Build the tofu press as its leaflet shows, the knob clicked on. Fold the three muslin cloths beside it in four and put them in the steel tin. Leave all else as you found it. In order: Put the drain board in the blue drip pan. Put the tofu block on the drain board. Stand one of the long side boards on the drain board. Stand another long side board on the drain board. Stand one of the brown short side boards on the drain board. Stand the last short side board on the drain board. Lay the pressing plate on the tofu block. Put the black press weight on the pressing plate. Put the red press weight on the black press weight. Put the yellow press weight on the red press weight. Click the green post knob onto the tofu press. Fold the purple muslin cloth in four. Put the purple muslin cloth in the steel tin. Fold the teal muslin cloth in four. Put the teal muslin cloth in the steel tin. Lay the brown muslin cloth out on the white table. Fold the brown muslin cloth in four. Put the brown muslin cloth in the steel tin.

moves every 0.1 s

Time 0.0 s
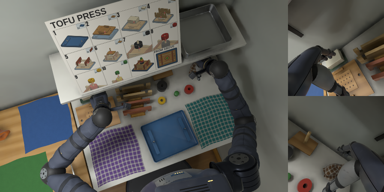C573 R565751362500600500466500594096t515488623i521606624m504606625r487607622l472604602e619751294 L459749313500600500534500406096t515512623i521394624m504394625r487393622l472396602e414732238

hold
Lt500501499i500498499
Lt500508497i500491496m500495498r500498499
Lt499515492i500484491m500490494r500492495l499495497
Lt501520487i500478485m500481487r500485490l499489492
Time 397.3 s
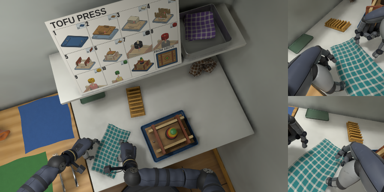C573 R473780262464593504510500600037t515511625i515582625m506544574r490540566l479539559e569746231 L444779263534593487465499406036t515489624i515418625m507457574r490460566l479461559e387691190

R496504497500505500500 L509507512500504500500
R496504498500504500500 L507505509500504500500
R496503498500503500500 L505503506
R498502498500502500500 L503503503500502500500
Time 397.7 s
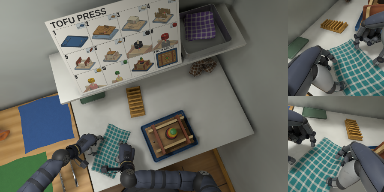C573 R471782262464593505516500599037t515511625i515582625m506544574r490540566l479539559e565747229 L447782267533593485460499408036t515489624i515418625m507457574r490460566l479461559e390695193

R499501499 L502502502
hold
hold
hold
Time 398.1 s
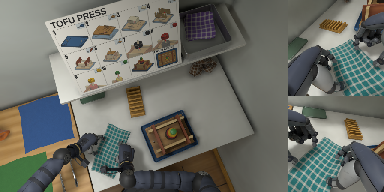C573 R471782261464593506517500599037t515511625i515582625m506544574r490540566l479539559e565748228 L448782268533593485459499409036t515489624i515418625m507457574r490460566l479461559e391696193

R500502499500501500500 L501502500
R501505498500502500500 L503504500
R502507497500502500500 L504507499
R502508497500502500500 L505508498501501500500
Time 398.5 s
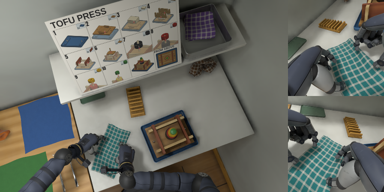C573 R472784261465593507519500598037t515511625i515582625m506544574r490540566l479539559e564748227 L449784268533593485459499409036t515489624i515418625m507457574r490460566l479461559e392697194

R502508498500502500500 L505508498
R501508498500502500500e500500500 L504508499500501500500
R501507499 L503507500
R501506500500501500500 L503506499
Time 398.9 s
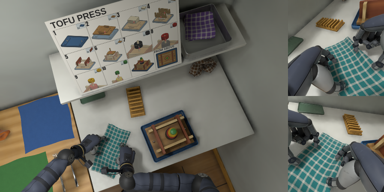C573 R472787260465593507522500598037t515511625i515582625m506544574r490540566l479539559e564748226 L451787267533593484458500409036t515489624i515418625m507457574r490460566l479461559e393700194

R501505500 L502505500
R501505499 L501505500
R501505499 L501505500
R500505500 L501505499
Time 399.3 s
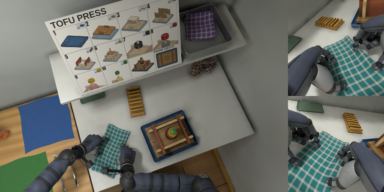C573 R472790260465593508522500598037t515511625i515582625m506544574r490540566l479539559e565749226 L451790267533593484458500409036t515489624i515418625m507457574r490460566l479461559e394702194

R500505500 L501505499
R500505499 L500505500
R501504499 L500504500
R501504500 L500504500
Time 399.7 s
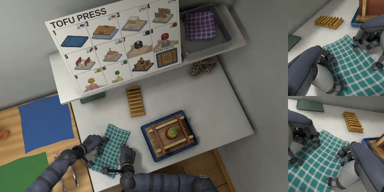C573 R472791260465593508522500598037t515511625i515583625m506544574r490540566l479539559e565749225 L452791267533593485458500409037t515489624i515418625m507457574r490460566l479461559e395703194

hold
L500504499
R500504500
hold
Rt499503500i499497500 Lt500498500i500501500
Rt500508499i500494500m500500499 Lt500492500i500507500m500500499r500500499
Rt500514498i500488499m500500497r500500497l500500498 Lt500485499i501514499m500500497r500500497l500500498
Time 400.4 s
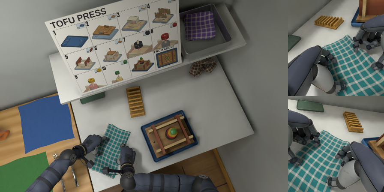C573 R472791260464593508522500598032t516514624i515580625m506544574r490540566l479539559e565749225 L452791267533593485458500409033t516487624i515420625m507456573r490460566l479461559e395703195

Rt501518497i502483498 Lt500480498i501519498l501500497
R500504500500500499500t500513498i501486498m500500497r500500497l501500497 Lm500500497r500500497
Rt500506500i500494500m500500497r500500497l501501497 Lt499491499i500507499m500500497r500500497l501499497
Rt499501501m500500497r500500497 Lt499498500i500501500m500500497r500500497
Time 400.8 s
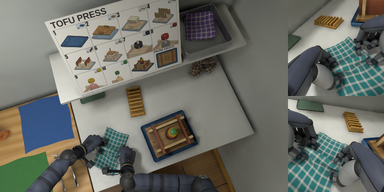C573 R472792260465593508522500598011t516529622i517566624m506544570r490540562l479539556e565749225 L452792267533593485458500409009t517470622i516436624m507456570r491460562l479461556e395704194

Rt499499501i499501501l500500498 Ll500500498
Rt499496501i499504501m500499500r499500500l501500500 Lt498504501i499496501m499500500r499500500l501500500
Rt499491501i499508501m500499503r500500503l501499502 Lt498509502i499491502m500501503r500500503l500500502
Rt499488501i499510501m500499504r500500504l500499504 Lt498513502i499488502m500502504r500499504l500500502
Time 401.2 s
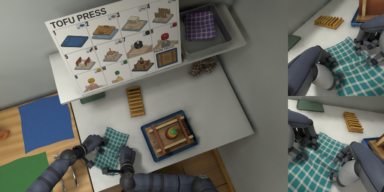C573 R472792260465593508522500598012t516528623i516567624m506543569r490540561l479540555e565749225 L452792267533593485458500409010t517471623i516435624m506457569r490460562l479460555e395704194

Rt499488501i499510501r500500504 Lt498513501i499488501m500501504
Rt499490501i499509501m500501503l500500503 Lt498512501i499489501r500500502l500500502
Rt499492501i499508501r500500502 Lt498510500i499491500m500498502r500500502
Rl500500501 Lt498508500
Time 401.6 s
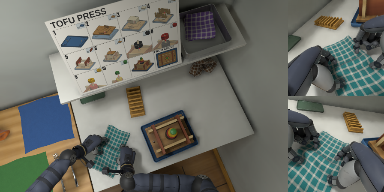C573 R472791260465593508522500598029t516516624i515577626m506543574r490540566l479539560e565749225 L452791267533593485458500409029t516484624i515422625m506457573r491460566l479461558e395704194

Rt498495501i499505500 Ll500500502
Lt497504500
Rt498497500 Lt499496500i500502500
Rt499500500i500501500 Lt500490499i501508499m500500498r500500498l500500499
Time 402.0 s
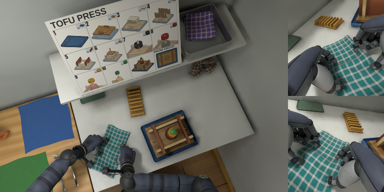C573 R472791260465593508522500598032t516515625i515580625m506544574r490540566l479539560e565749225 L452791267533593485458500409032t516486624i515421625m506456574r491460566l479461560e395704194

Rt499506499i500494499m500500499r500500499l500500499 Lt500483498i501514498m500500497r500500497l500500497
Rt500512499i501488499m500500497r500500497l501500497 Lt500482497i501516497m500500497l501500497
Rt500518497i502482498 Lt499489499i500509499m500500497r500500497
Ri501487498m500500497r500500497 Lt499496500i500503500m500500497r499500497l501499498
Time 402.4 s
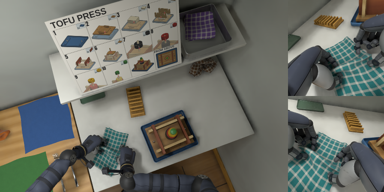C573 R472791260465593508522500598018t517523624i516569624m506544571r490540564l479539557e565749225 L452792267533593484458500409008t517469622i516436623m506456570r491460563l479461557e395704194

Rt499509498i500494499m500500498l500500498 Lt499501501i500499501l500500498
Rt499500500i500501500m500500499l500500499 Lt498504501i499497501m500501500r499500500l500500499
Rt499492502i499507502m500500502r500500502l500500501 Lt498509502i499493502m500501503r500500502l500500502
Rt499488502i499511502 Lt498512502i499490502m500501504r500500504l500502503
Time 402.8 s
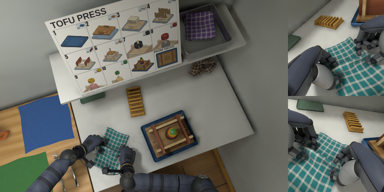C573 R472792260465593508522500598010t517529623i516565624m506543571r490540563l479539557e565749225 L452792267533593485458500409011t517471623i516434624m507457570r490460562l479460556e395704194

Rt498487502i498511502l500500502 Lt498512502i499490502r500500504
Rt498489501i498510501m500500502r500500502l500500502 Lt498510501i499491501m500500502r500500502l500500502
Rt498491501i499508501m500500502 Lt498508501i499493501m500499502r500500502
Rm500500502 Lt498507500i499494500
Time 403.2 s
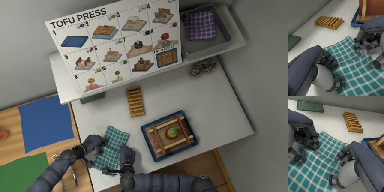C573 R472791260465593508522500598025t516519624i515575625m506543573r490540565l479539559e565749225 L452791267533593485458500409024t516480624i515426626m507457573r490460566l478461559e395704194

Rt499499501i500503501 Lt497504500i499497500l501500501
Rt499506500i500495500 Li499499500
Rt500513498i501488498m500500497r500501498l500501498 Lt499496500i500504500r500500499
Rt501519496i502482496r500500497l501500497 Lt500488498i501511498m500500498r500500498l500500498
Rt500515497i501487497m500500497l501500497 Lt501480496i503519496m500500497r500500497
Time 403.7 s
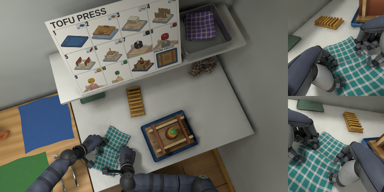C573 R472791260465593508522500598016t516525624i516568625m506543572r490540565l479539558e565749225 L452791267533593485458500409025t516481624i515426625m507456574r490460566l479461560e395704194

Rt499506499i500496499m500500497r500500497l501501498 Lt500481496i502518496m500500497r500500497l501500497
Rt498499501i499503501m500500497r500500497l500500498 Lt500490498i501508498m500500497r500500497l501499497
Rt499496502i499504502m500500497l500500498 Lt499500501i499499501m500500497r500500497
Ri499504502m500500498r500500498l500500498 Lt499503502l500500498
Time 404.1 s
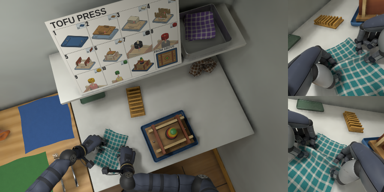C573 R472792260465593508522500598002t517535622i516561623m506544569r491540561l479540555e565749225 L452792267533593484458500409000t517463621i517443622m507456570r490460562l479460556e395704194

Rt498494502i499505502m500500501r499500500l500501500 Lt499505502i499495502m499500500r500499500l501500500
Rt499492501i499507501m500499503r500500502l500500502 Lt499510502i499492502m500500502r500500502l500500502
Rt499490501i499508501m500498504r499501505l500499505 Lt498513502i498489502m500500502r500499504l500500502
Rt499490501i499508501m500499504 Lt498512502i499489502m500500502
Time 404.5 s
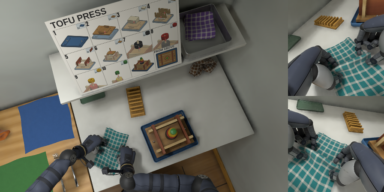C573 R472792260465593508522500598011t516528623i516566624m507542571r490540563l479539557e565749225 L452792267533593485458500409010t516471623i516435624m507456570r490460564l479460557e395704194

Rt498491501i499507501r500501503l500500503 Lt498510502i499490502m500500502r500500502l500500502
Rt498493501i499506501r500500502 Lt498508502m500500502r500500502
Rt498494501i499505501m500501501 Lt498507501i499494501m500500502l500500502
Ri499504501m500501501 Lt498506501m500500502
Rt498495501i499504501
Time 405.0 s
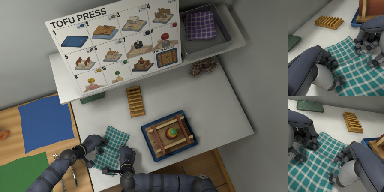C573 R472791260465593508522500598019t516522624i515571625m507543573r490540566l478539559e565749225 L452791267533593485458500409021t516478625i515428626m506456574r490460566l479460559e395703194

Rm500501501 Li499497500
Rt498497501i499502501 Lt498503500i499499500
Rt499504499i500495499 Lt499496499i500505499
Rt501515497i502485497m500500498r500500498l501500498 Lt500485497i502515497m500500498r500500497l500500499
Rt501524494i503476493m500500497r500500497 Lt501475493i503525493m500500497l500500497
Ri503481494m500500497l501500497 Lt502473491i504525491m500500497r500500497l501500497
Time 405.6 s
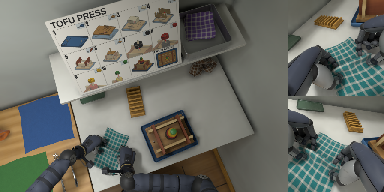C573 R472792260465593508522500598009t517529623i516562624m507543573r490540565l479539558e565749225 L452792267533593485458500409009t517471623i516436624m507456573r490460565l478460559e395704194

Rt501518494i503485494m500500497r500500497 Lt501480493i503517493m500500497r500500497
R501500500t500511496i501490496m500500497r500500497l501500498 Lt500489497i501510497m500500497r500500497l501499498
R501499500t501515494i502486494m500500497l500500498 L500499500t500485495i501513495m500500497r500500497l500500498
R500497500t500512496i501488496m500500497r500500497l500500498 L500497500t501483493i502516493m500500497r500500497l500500498
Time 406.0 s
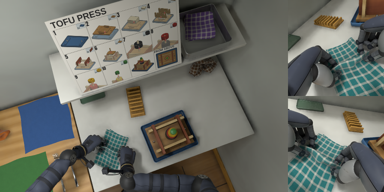C573 R472792260465593508522500598000t517539621i517554622m507544569r490540561l479539555e565749225 L452792267533593485458500409000t516460621i517445622m507456568r490460561l479460555e395704194

R500497501t500505499i501495499m500500497l500500498 L500497500t501483494i503516494m500500497l500500498
Rt499501500i499499500m500500497r500501497l500501498 Lt500491497i501509497m500500497r500499497l500499498
Rt499500501i500499501m500500497l500501498 Lt499499500i499502500m500500497l500499498
Rt499499501i500501501m500501498 Lt499501501i499500501l500499498
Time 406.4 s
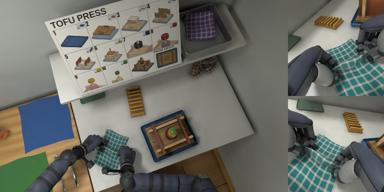C573 R472791260465593508522500598000t516539622i517555623m507544565r490541558l479540553e565749225 L452791267533593484458500409000t516460622i516445623m507456565r490459558l479459552e394703194

Rt499498501i500502501m500501500r500501500l500501500 Lt499502501i500498501m500499499r499498499l500499500
R500499500t499501500i499500500m500500502r500501501l500500501 Lt499500500i500500501m500499501r499499501l500500501
R500498500i500498500 L500498500t500499500i500501500m500500502
R500498500
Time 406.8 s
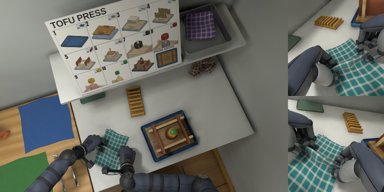C573 R472791260465593508522500598000t515538623i516555624m507544566r490542558l478540553e565749225 L452791267533593484458500409000t515461623i516444624m507456565r490458558l478459553e394703194

Rt500502500 L500498500t500498500i500502499
hold
Ri500498499 L500500500
Rt500503499
Ri500497499
hold
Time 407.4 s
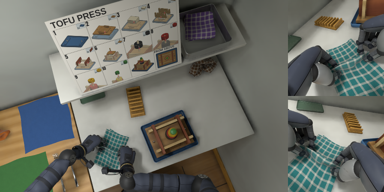C573 R472790260465593508522500598000t515539623i516555624m507544566r490542559l478540553e565749225 L452790267533593484458500409000t516460623i516444624m507456566r490458558l478459553e394702194

R500498500 L500498500
R500495500 L500496500
R500492500 L500493500e498491504
R500491499 L500490500e497489503
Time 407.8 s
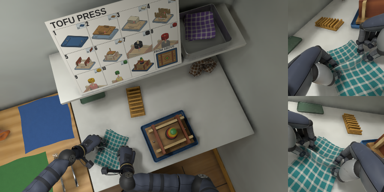C573 R472788260465593508522500598000t515539623i516555624m507544566r490542559l478540553e564749225 L452788267533593485458500409000t516460623i516444624m507456566r490458558l478459553e394701195

R501489500 L500488500
R501487500 L500487499
R500486500 L500486500
R500486500e498499505 L500486500
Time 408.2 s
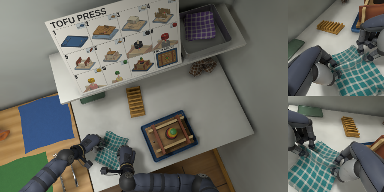C573 R473783260465593508522500598000t515539623i516555624m507544566r490542559l478540553e564748226 L452783267533593485458500409000t516460623i516444624m507456566r490458558l478459553e392696195

R500485500e498498506 L500486500
R500485500 L500485500
R500486500 L500485500
R500487499 L501487499
